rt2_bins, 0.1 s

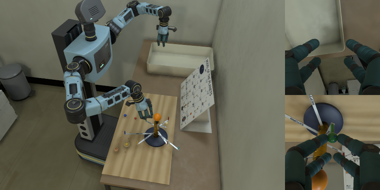R 481 -209 160, 37 6 -93, -17 99 0, 13, tips 19 -14 131, 19 15 132, -19 9 129, -19 -10 130. L 386 371 272, 0 0 -100, 0 -100 0, 43, tips 19 30 131, 19 -29 131, -19 -29 131, -19 29 131. Base. Camera 738 -1008 1175, -24 66 -71, 94 34 0

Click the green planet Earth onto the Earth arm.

0 128 128 127 128 128 128 254 128 128 128 128 128 128 128 128 128 128 128 128 128 128 128 128 128 128 157 128 128 128 128 128 128 128 128 128 128 128 128 128 128 128
